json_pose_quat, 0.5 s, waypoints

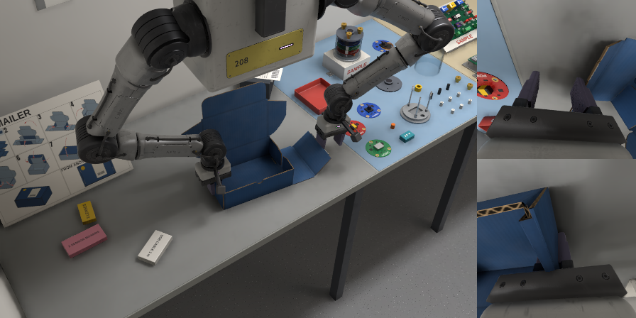R -30 -99 846, 0 0 -100, -8 -100 0, 9. L 0 307 864, -1 -6 -100, -8 -99 6, 55. Base. Camera 1056 -610 2151, -62 34 -70, 50 87 -2
{"right": {"position": [-0.030, -0.099, 0.846], "rotation": [0.001, 0.999, -0.039, 0.000], "gripper": 0.009}, "left": {"position": [0.000, 0.307, 0.864], "rotation": [0.032, 0.999, -0.040, -0.003], "gripper": 0.055}, "base": [0.000, 0.000, 0.000]}

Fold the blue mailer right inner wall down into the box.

{"right": {"position": [-0.030, -0.100, 0.843], "rotation": [0.000, 0.999, -0.039, 0.002], "gripper": 0.006}, "left": {"position": [-0.004, 0.257, 0.899], "rotation": [0.178, 0.983, -0.039, -0.012], "gripper": 0.056}}
